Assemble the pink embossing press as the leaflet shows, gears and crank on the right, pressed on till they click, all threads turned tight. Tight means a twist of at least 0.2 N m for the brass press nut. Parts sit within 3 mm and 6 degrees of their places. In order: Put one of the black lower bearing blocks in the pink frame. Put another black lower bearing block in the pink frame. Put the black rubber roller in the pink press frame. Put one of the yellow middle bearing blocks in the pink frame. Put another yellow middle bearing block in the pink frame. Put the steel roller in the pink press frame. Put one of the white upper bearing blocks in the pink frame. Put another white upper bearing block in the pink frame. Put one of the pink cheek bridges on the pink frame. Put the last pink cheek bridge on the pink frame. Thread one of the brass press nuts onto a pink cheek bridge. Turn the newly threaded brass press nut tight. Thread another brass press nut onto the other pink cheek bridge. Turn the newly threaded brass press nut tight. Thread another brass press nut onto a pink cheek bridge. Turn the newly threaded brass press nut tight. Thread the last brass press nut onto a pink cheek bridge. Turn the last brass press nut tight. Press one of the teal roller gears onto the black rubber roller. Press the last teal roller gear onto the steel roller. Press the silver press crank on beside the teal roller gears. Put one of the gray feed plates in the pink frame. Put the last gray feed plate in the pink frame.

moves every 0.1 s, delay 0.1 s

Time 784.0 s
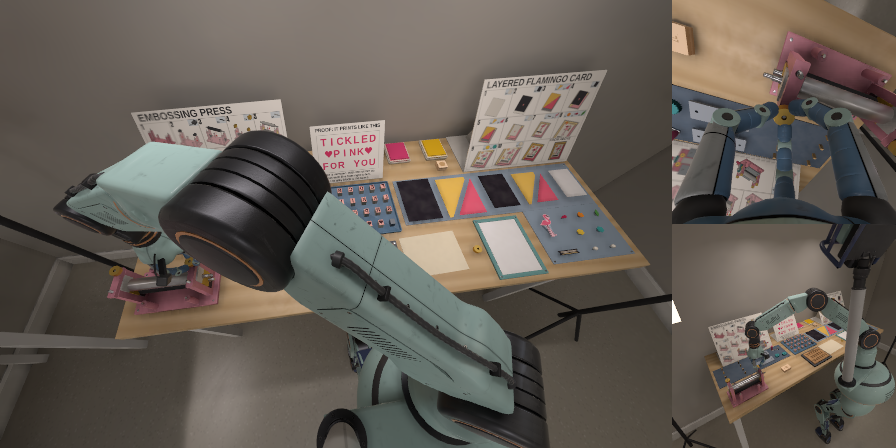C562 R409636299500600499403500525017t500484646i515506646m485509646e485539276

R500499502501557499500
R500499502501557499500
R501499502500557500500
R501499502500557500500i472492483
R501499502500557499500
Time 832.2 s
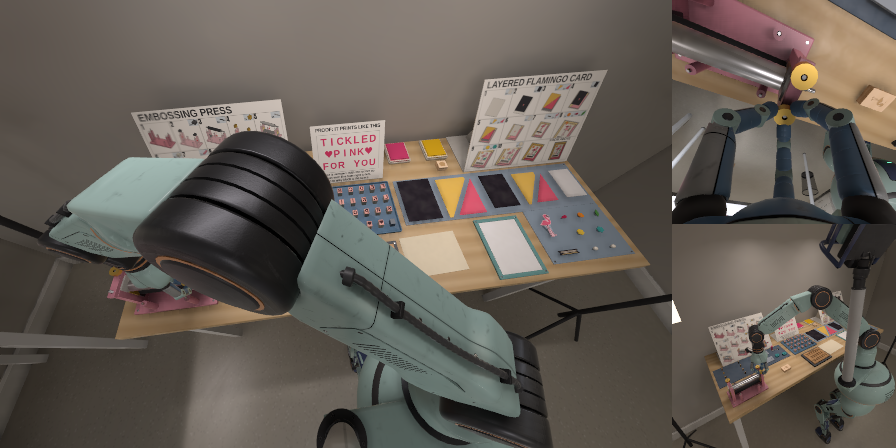C562 R410636287500600499600500499018t500484646i515508646m485508646e486535271

R501498500500498500500t500505498i493496497m507496497
R501498500500495500500t500499500i501500500m499500500
R501497500500488500500t500497500i503502500m498502500
R500495500500471500500t500496499i504502499m496503499
R500494500500454501500t500495499i505503499m496503499
R500495500500447501500t500496500i503502500m497502500
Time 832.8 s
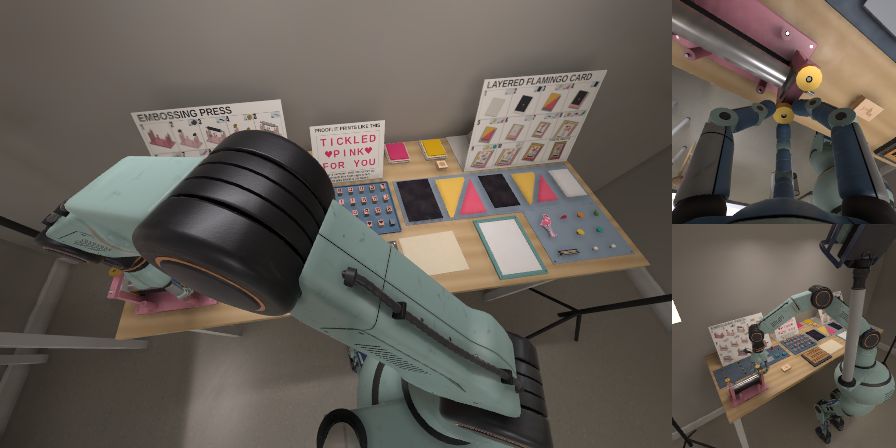C562 R410634287500600499595500530026t500480646i518510646m482510646e487534270

R500496500500445501500
R500498500500444500500
R500500500500446500500
R500501500499446500500
R500500500499445501500
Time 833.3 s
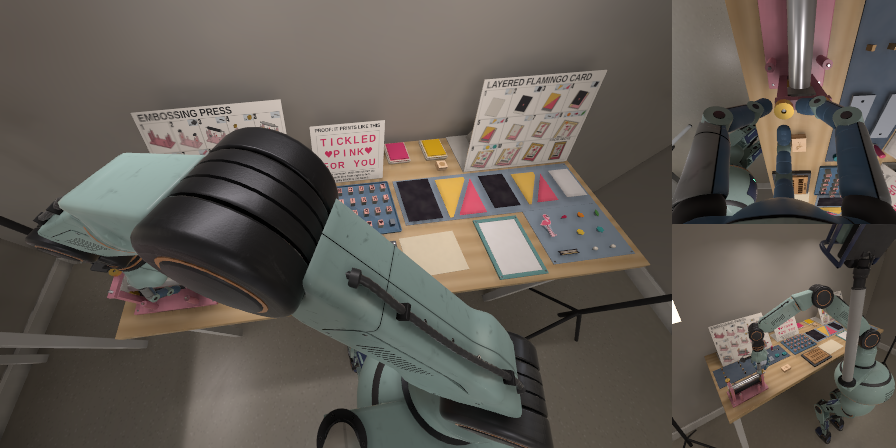C562 R410633287500600500523500597032t500476646i521512646m479512646e487534270

R500500501499445501500
R501500501500445501500
R500500500500445501500
R500500499500445500500
R500500500500445500500
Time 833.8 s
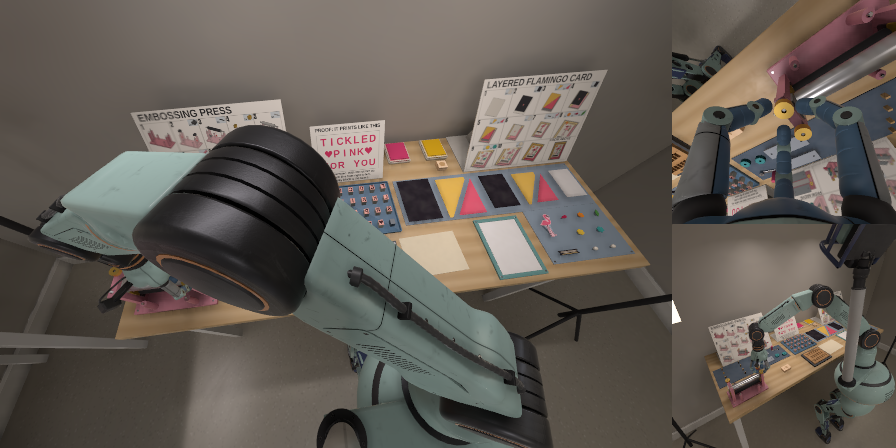C562 R410633287499600499428500569032t500476646i521512646m479512646e487534270

R500500500500445501500
R500500500500445501500
R500500500500445500500
R500500500500446500500
R500500500499444500500
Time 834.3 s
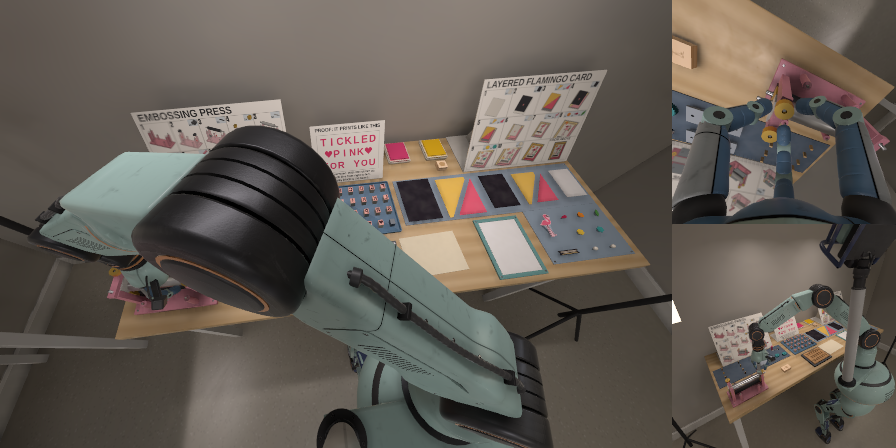C562 R410633287500600499404500474032t500476646i521512646m479512646e487534270

R500500500499445501500
R500500500500446501500
R500500500500445501500
R500500500500445501500
R500501500500445501500
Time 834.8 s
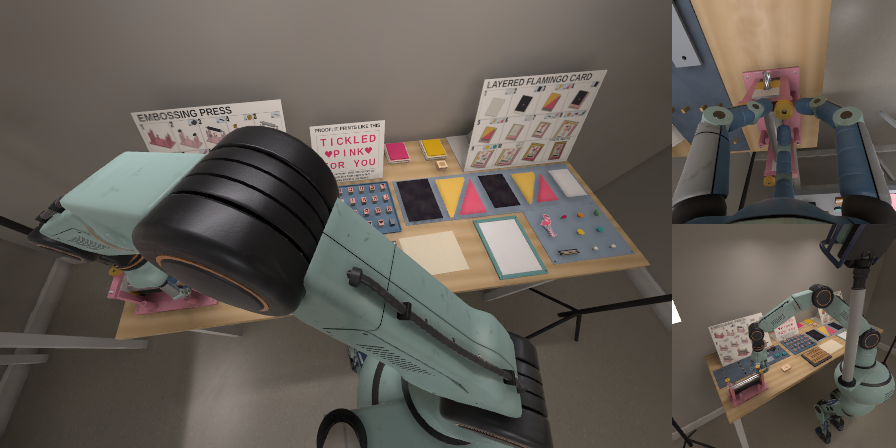C562 R410633287500600499473499404032t500476646i521512646m479512646e487534271

R500502500500445500500
R500504500500445500500
R500505500500444501500
R500505500500445501500
R500504500500449501500
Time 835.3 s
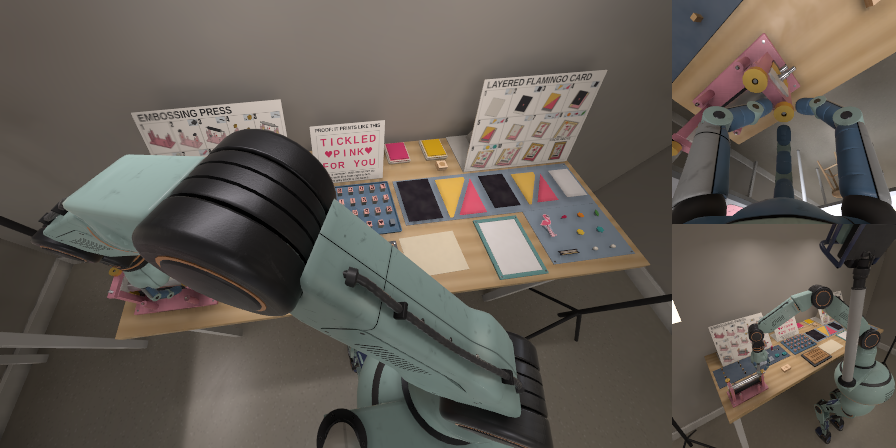C562 R410635287500600499569499428032t500476646i521512646m479512646e486535271

R500503500500468501500
R500501500500488500500
hold
hold
Rt500505500i496498500m505497500
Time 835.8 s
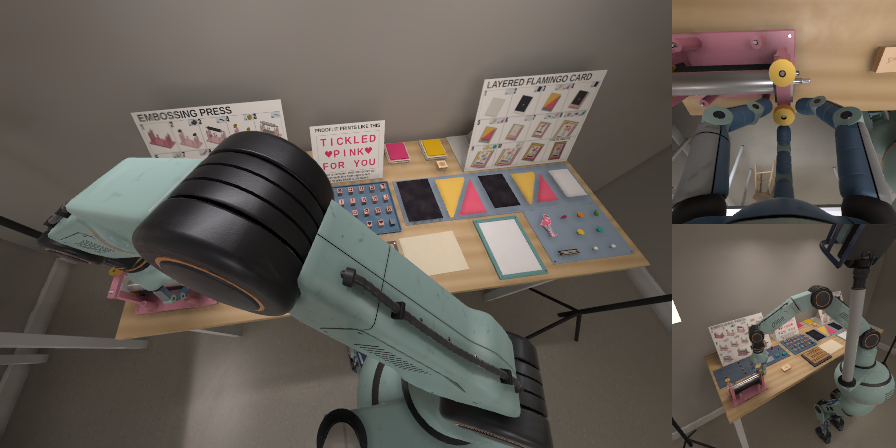C562 R410636287500600499592500460032t500476646i521512646m479512646e486535271

R500500500500501500500t500502499i498499499m503499499
R500500500500502500500t500509497i489494496m511494495
R500500500500503500500t500504500i497498500m504498500
R500500500500507500500t500502501i501501501m498501501
R500500500500514500500t500502499i495498498m505497498
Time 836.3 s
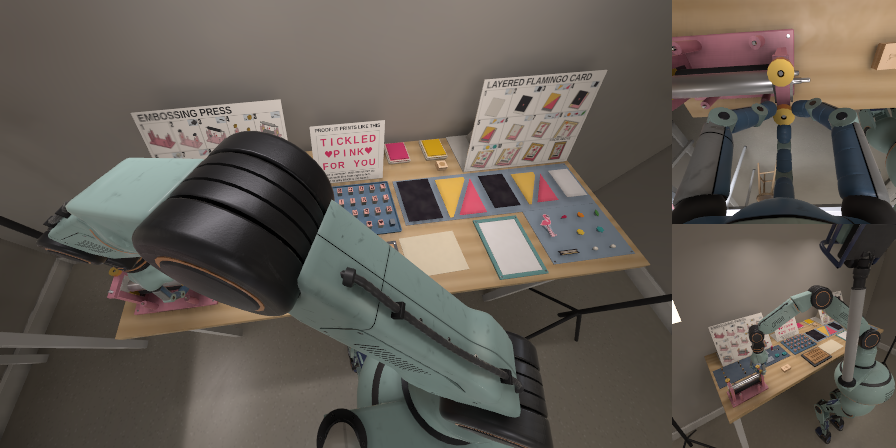C562 R410635287500600499589500455022t500482646i517509646m484510646e486535271

R500501500500532500500t500510494i484492491m516490490
R500500500500550499500t500518489i476486484m524485483
R500499500500557499500t500515492i480489488m520487487
R500499501500559499500t500517491i479488486m521486486
R500499501500559499500
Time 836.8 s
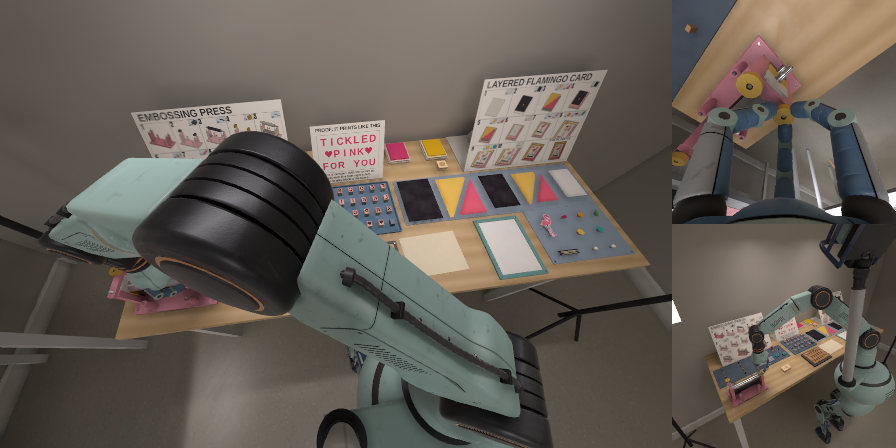C562 R410636287500600499523499403018t500483645i515508645m486510645e486535271

R500499501501559499500
R500499500501558499500m520485486
R500499500500559500500
R500499501500559500500
R501499501500559499500
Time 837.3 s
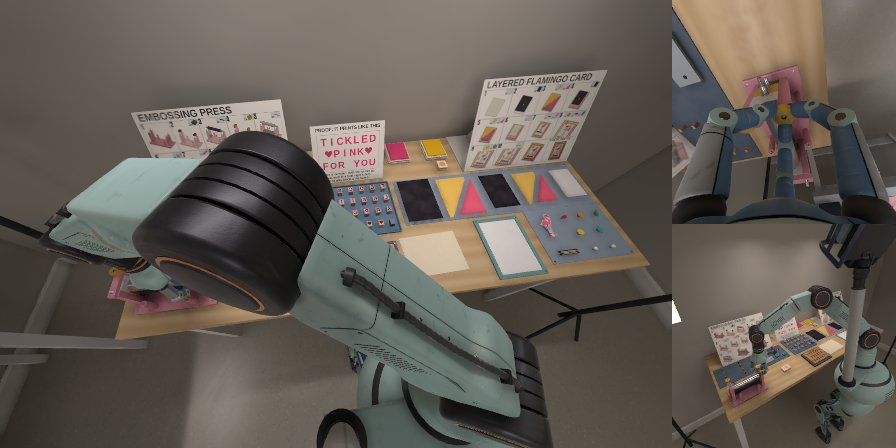C562 R410636287500600499424499435018t500483645i515508645m487509644e486535271

R500499500500559499500
R500499500500559499500
R501499500500559499500
R501499500500559499500
R500499500501558499500
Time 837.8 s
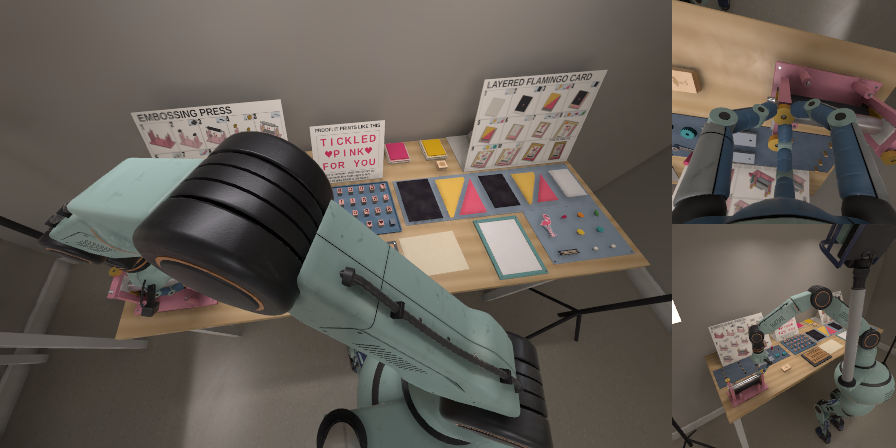C562 R410636287500600499408500540018t500483645i515508645m486509644e486535271

R500499500501559499500
R500499500500559500500m519484486
R500499500500558500500
R500498500500559499500
R500498500500559499500
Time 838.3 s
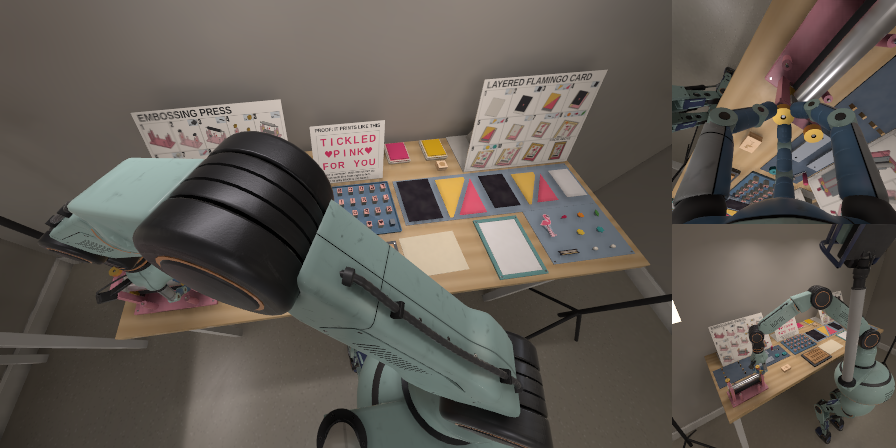C562 R410636287500600499494501600018t500483645i514508644m486509645e486535271

R500499500501558500500
R500499499501558500500
R500498499500559499500
R500498500500559499500
R500498500501559499500
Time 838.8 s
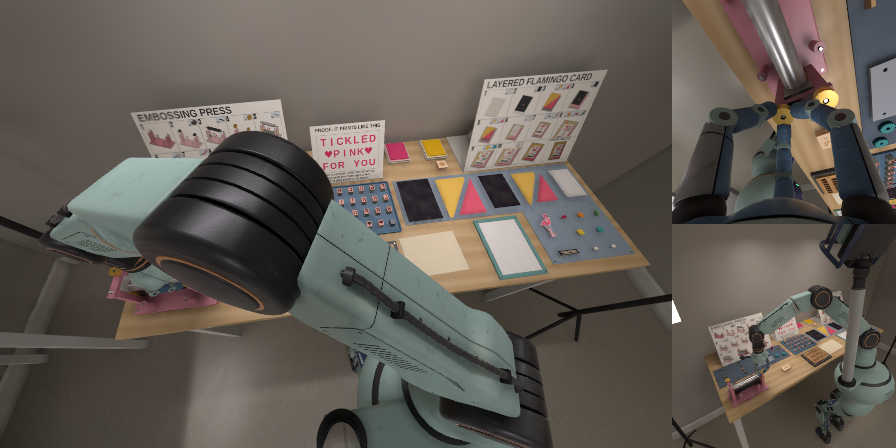C562 R411636287500600499587501550018t500483645i514509644m485508645e486535271

R500498500501555500500i481487487
R499499500500534500500
R499498500500512500500
hold
hold
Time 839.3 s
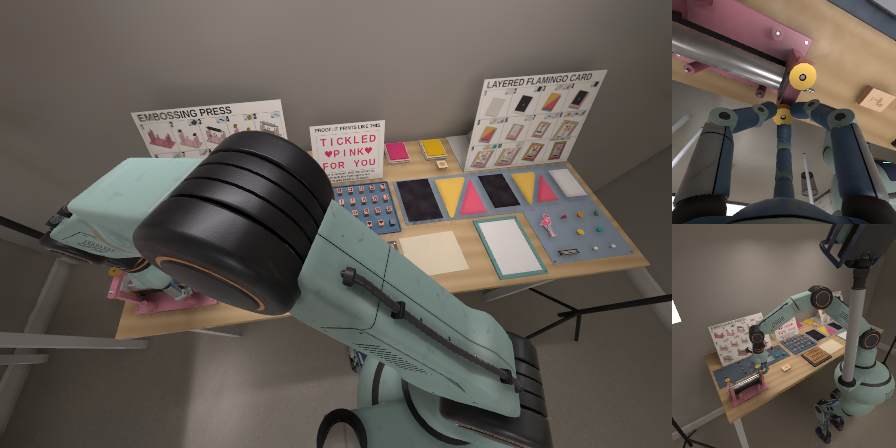C562 R411636287500600499600500499018t500483645i514508644m486508645e486535271

Rt500513493i485490491m516488490
R499498500500498500500t500505498i495496497m506496497
R499498500500495500500t500499500i501500500m499500500
R500497500500489500500t500497500i502501500m498501500
R500495500500472500500
R500494500500454501500
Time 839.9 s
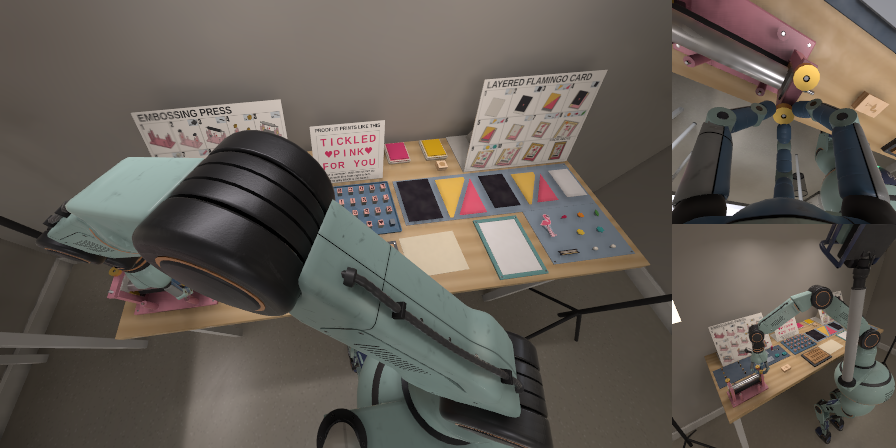C562 R410635287500600499598500520023t500480645i516510645m483510645e486534270

R500495500499446501500
R500497500499445500500t500499501i502501501m498501501
R500499500500445500500t500498501i503501501m497502501
R500500500500445501500t500497501i503502501
R500500500500445501500i503501501m498501501
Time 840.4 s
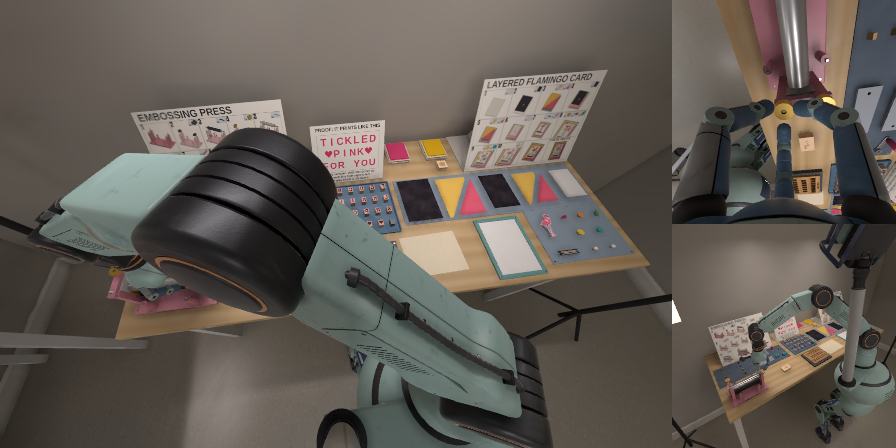C562 R410633287500600499534501594028t500478646i518511646m481511646e487534270

R500500501500445501500i502501501
R500500500499445500500
R500500500499445500500m499500500
R500500500500445501500
R501500500500445501500
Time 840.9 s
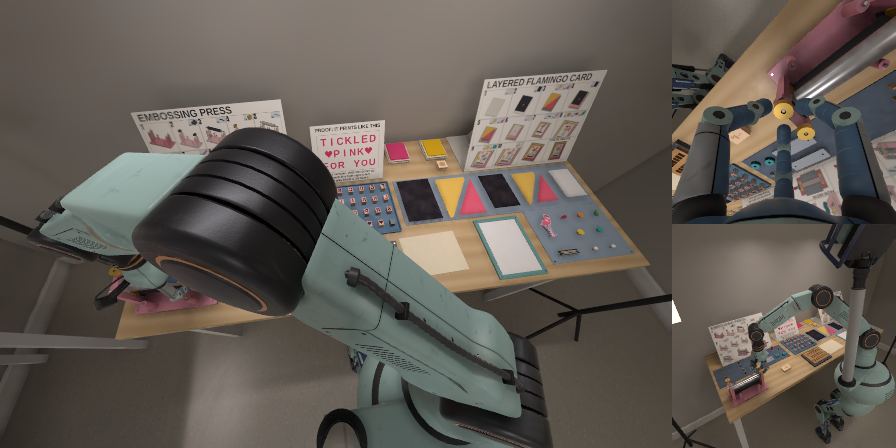C562 R410633287500600499437501577031t500477646i520512646m480511647e487534270

R500500500500445501500
R500500500500446500500
R500500500500444500500
R500500500500445501500
R500500500500445501500
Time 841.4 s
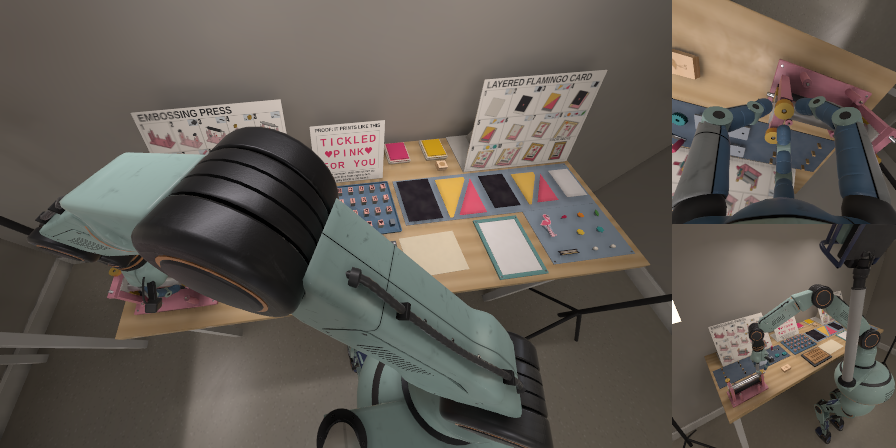C562 R410633287500600499401499484031t500477646i520512646m479512647e487534270

R500500500500446500500
R500500500500446500500
R500501500499446500500
R500501500499445501500
R500502500500445501500
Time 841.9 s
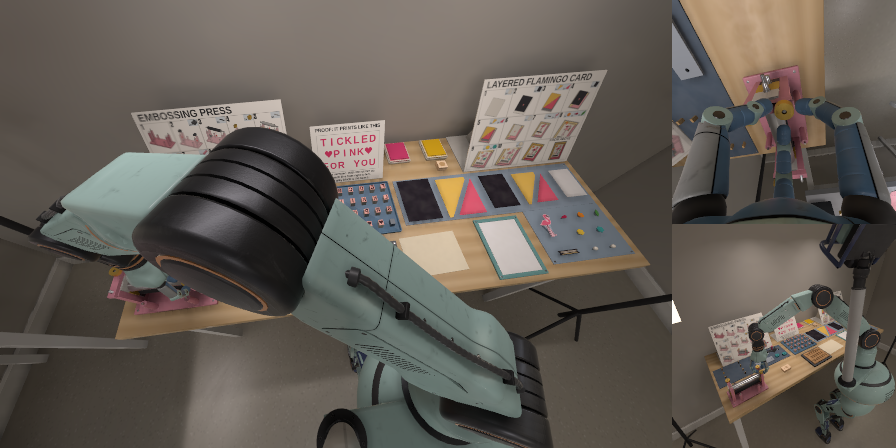C562 R410633287500600499463499407031t500477646i520512646m479512647e487534271

R500503500500446501500
R500505500500446501500
R500505500500445501500
R500504500500448500500
R500503500500468500500
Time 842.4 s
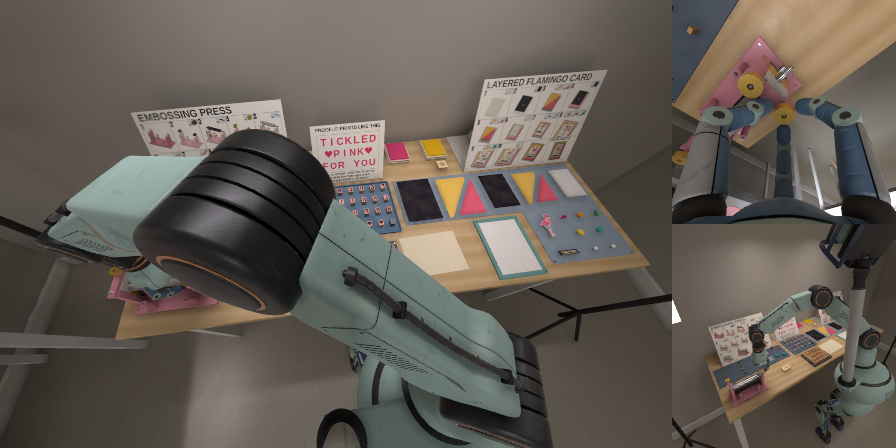C562 R410635287500600499559499419031t500477646i520512646m479512647e486535271

hold
R500500500
R500499500500500500500
hold
Rt500505500i496498500m505498500
Rt500509500
